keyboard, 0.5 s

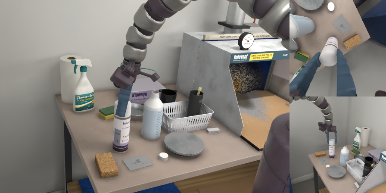R -45 524 990, -15 99 1, -7 0 -100, 61. Camera 710, 4 41 91, 100 -9 0

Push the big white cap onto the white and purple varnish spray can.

> d1 f10 x10
